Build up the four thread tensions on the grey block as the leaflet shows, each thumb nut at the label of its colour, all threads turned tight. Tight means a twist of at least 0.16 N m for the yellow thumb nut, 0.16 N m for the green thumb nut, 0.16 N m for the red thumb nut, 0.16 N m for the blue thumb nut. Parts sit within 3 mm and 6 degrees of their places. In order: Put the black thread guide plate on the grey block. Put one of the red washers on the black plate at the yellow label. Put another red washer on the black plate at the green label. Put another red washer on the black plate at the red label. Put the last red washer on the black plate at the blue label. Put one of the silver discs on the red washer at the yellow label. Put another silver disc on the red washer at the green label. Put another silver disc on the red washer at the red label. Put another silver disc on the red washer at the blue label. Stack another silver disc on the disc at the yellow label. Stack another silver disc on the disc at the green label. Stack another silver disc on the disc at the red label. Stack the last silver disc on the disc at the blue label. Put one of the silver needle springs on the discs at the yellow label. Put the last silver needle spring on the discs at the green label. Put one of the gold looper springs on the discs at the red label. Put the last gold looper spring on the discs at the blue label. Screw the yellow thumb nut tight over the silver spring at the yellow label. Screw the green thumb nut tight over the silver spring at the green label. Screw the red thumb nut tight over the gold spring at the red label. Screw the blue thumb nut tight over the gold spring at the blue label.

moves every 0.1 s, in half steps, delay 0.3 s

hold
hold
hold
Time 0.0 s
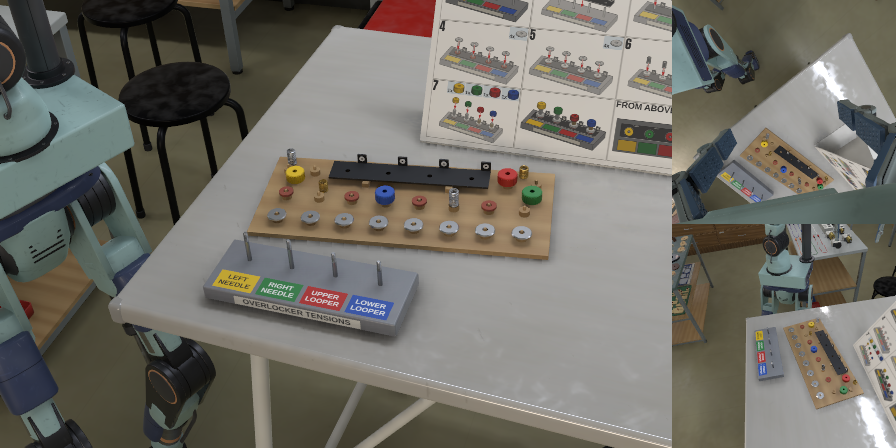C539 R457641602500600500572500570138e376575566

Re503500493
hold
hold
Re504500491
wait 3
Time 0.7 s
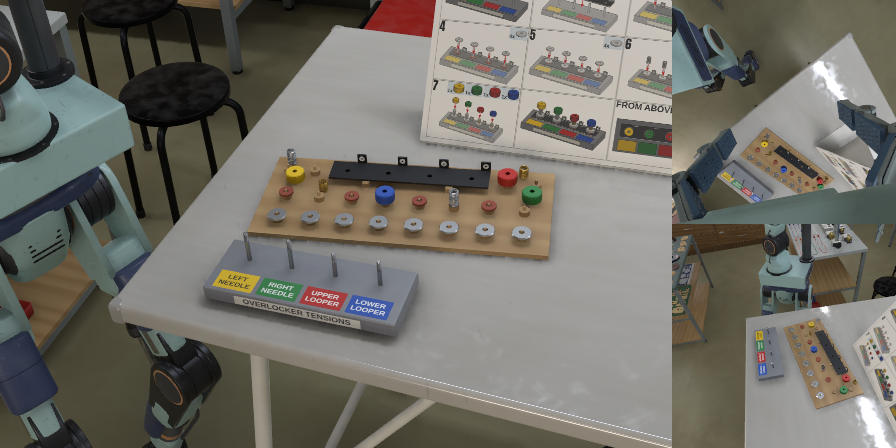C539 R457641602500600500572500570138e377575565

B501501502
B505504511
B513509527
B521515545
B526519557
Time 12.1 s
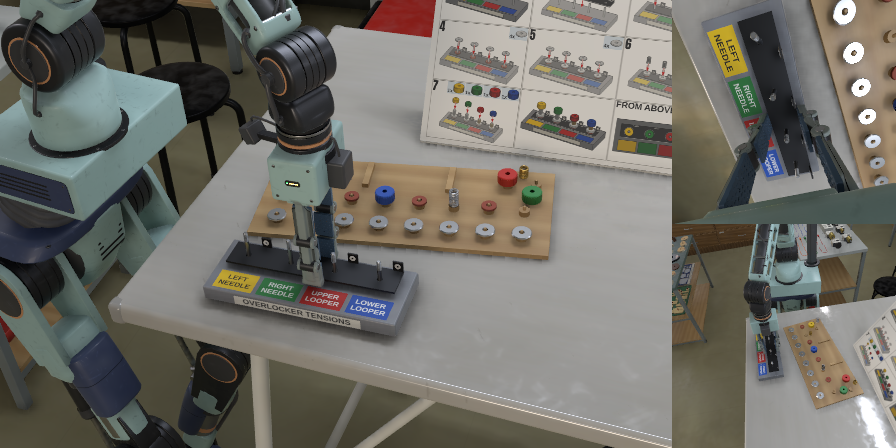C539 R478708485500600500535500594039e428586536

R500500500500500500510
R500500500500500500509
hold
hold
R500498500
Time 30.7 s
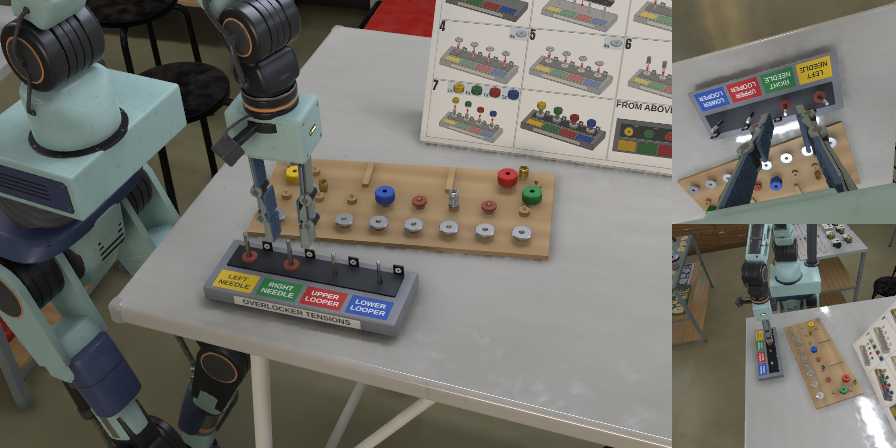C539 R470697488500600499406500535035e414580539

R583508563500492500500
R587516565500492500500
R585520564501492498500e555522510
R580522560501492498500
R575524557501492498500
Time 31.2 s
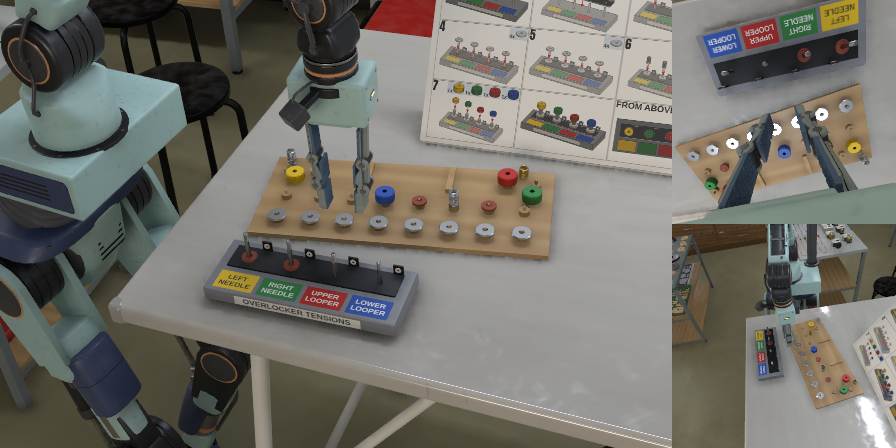C539 R487695501500600500405500530035e421582540

R560522546501494498500
R546516535499496497500
R529508522
R515504509
R507502503
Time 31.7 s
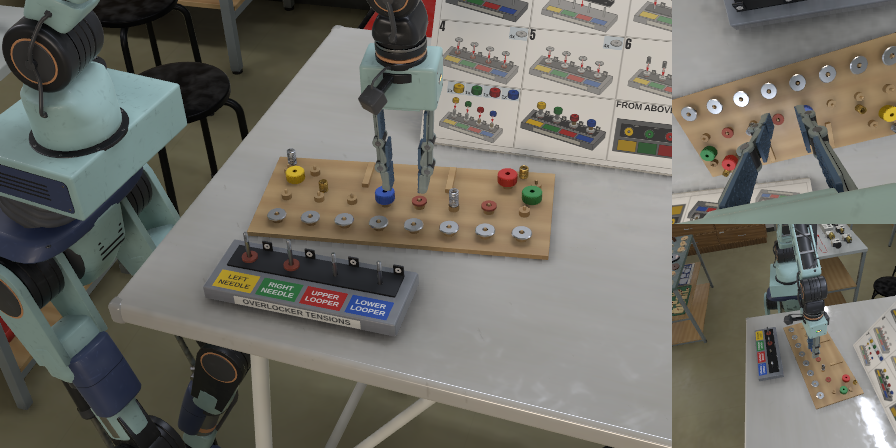C539 R509701518500600500403499522035e435589543

R502502501500498500500
hold
hold
hold
hold
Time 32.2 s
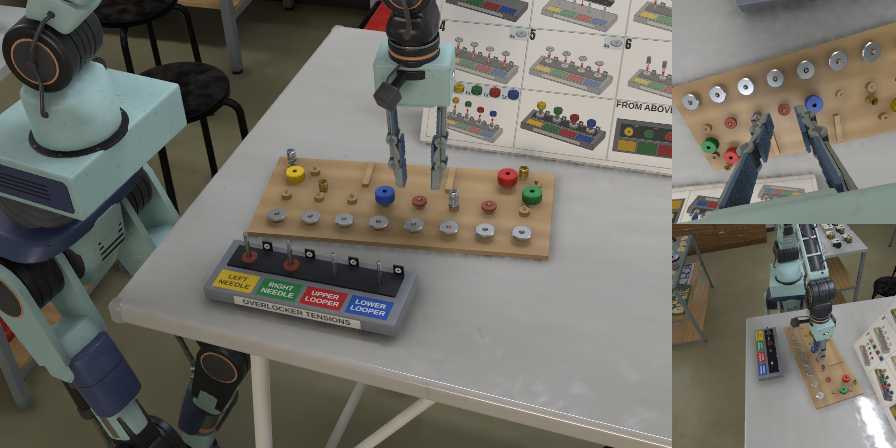C539 R512702520500600500402500521035e438590543

hold
R498500499
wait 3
R500514500
R500528500
R500534500
R500530500
R500522500
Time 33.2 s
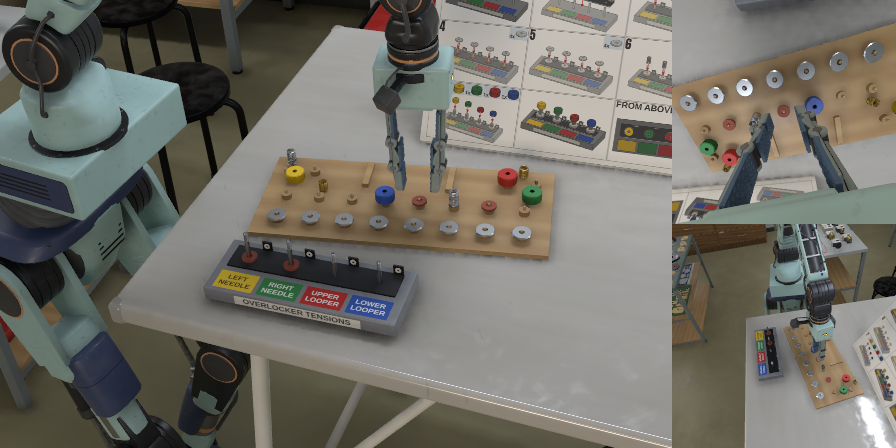C539 R512704520500600500402500521035e438590543

R501514498
R500506500
hold
hold
R500500500500500500480
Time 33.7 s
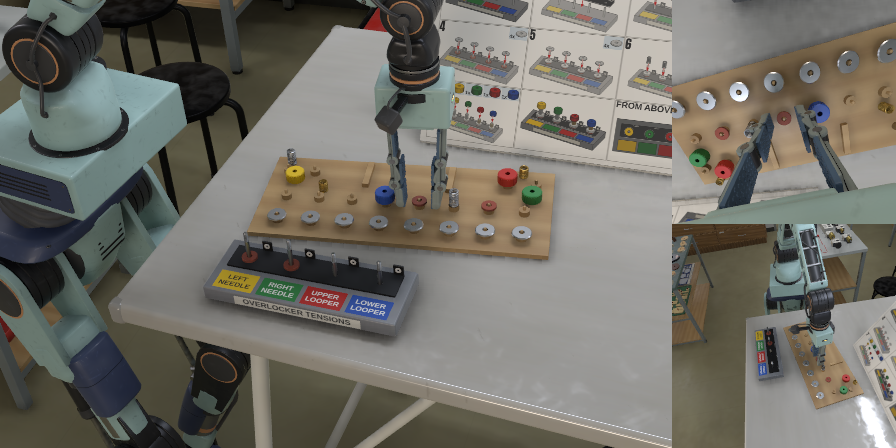C539 R512711520500600500402500521035e441593542

hold
hold
hold
hold
hold
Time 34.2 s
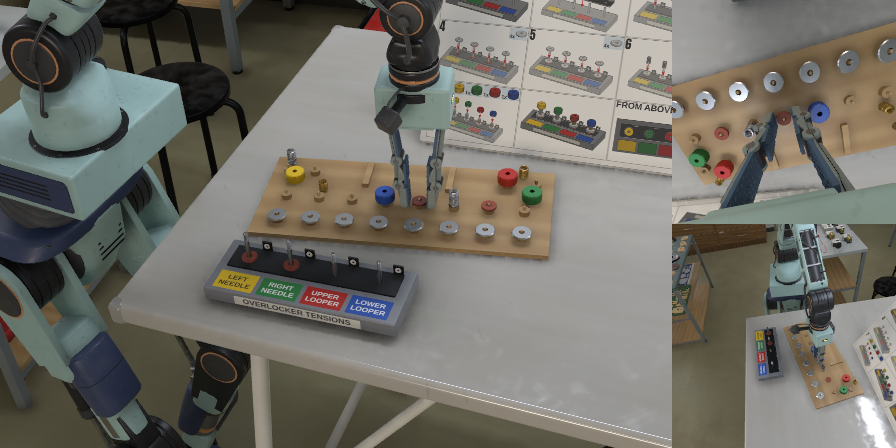C539 R512711520500600500402500521020e441593542

R500500500500500500493
R500500500500500500504
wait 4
R500490500
R500480500
R500470500
R498464499
R493458490502502501500
R485456480
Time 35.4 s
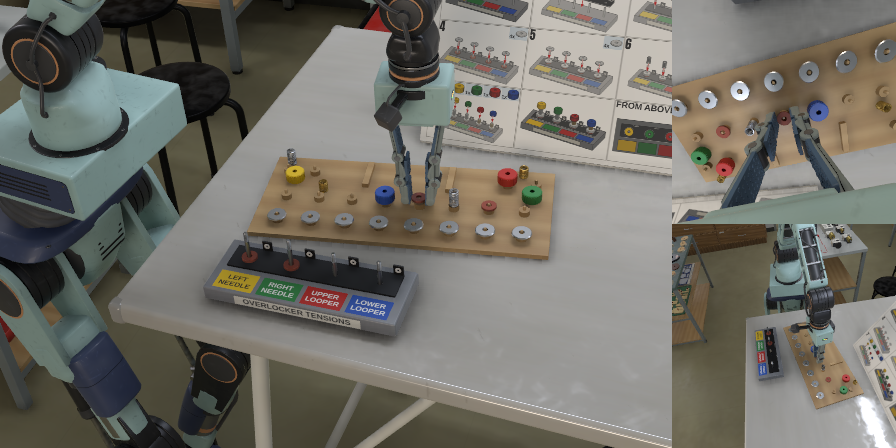C539 R512709520500600500402500521020e440592542

R469460461500504500500
R457468445500506500500
R449480434500508500500
R444488425499508502500
R443496425499508502500
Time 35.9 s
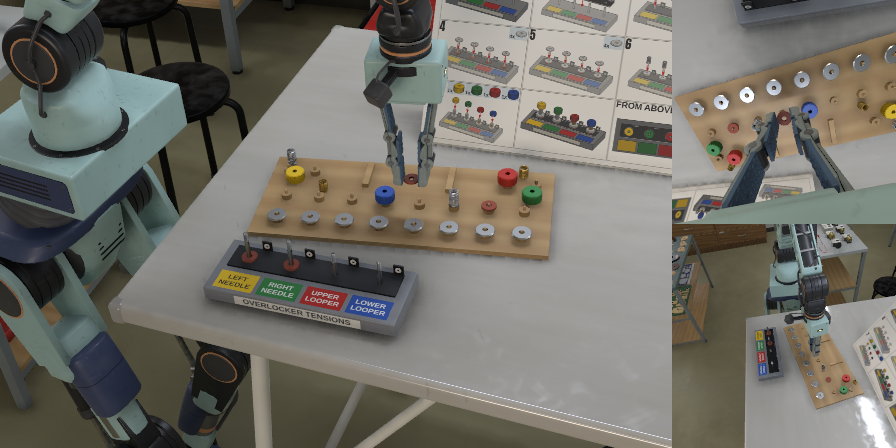C539 R508698515500600500403500523020e434588542

R443498425500508500500
R446500431500506500500
R449500434499506502500
R460500448499506502500
R470500460500504500500
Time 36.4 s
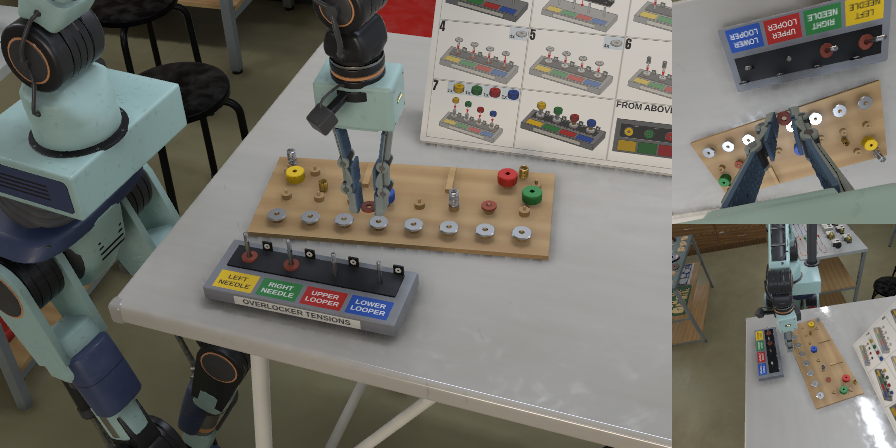C539 R493695496500600500405500530020e426585537

R481500475500502500500
R489500486
hold
R499500497
hold
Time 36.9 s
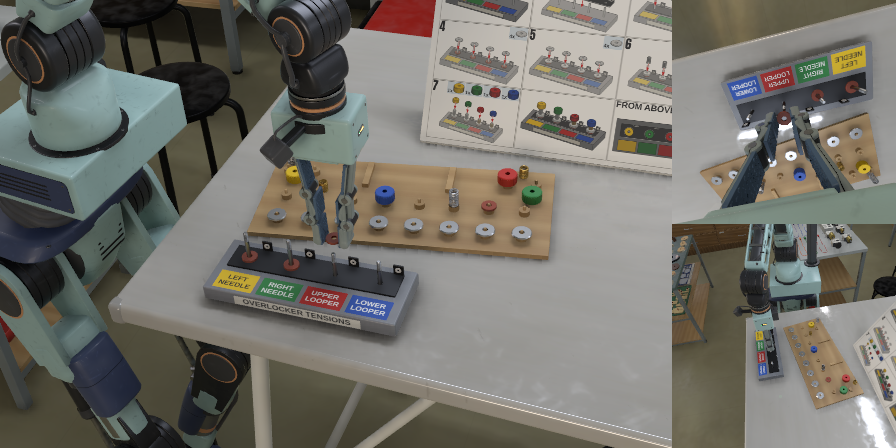C539 R483694483500600501406500534020e422585533

R500500500500502500500
hold
hold
R502514501e509504504
R502528501
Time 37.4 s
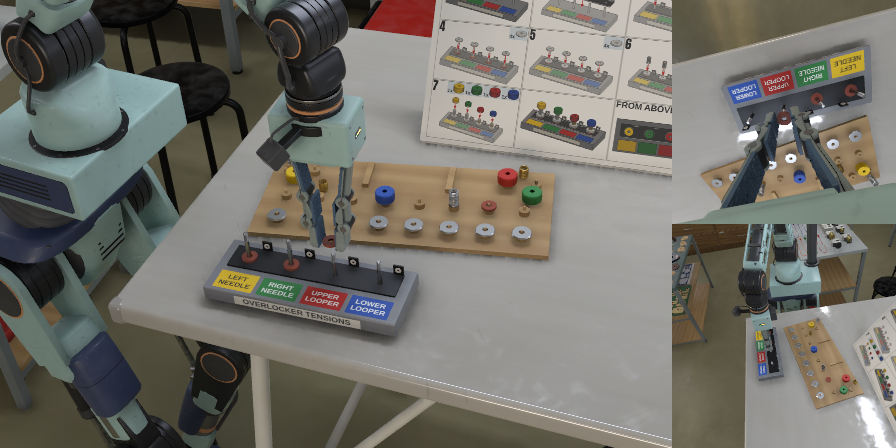C539 R482694482500600500406500535020e422585533

R501530503
R500524500
R500526500
R500532500
R500530500
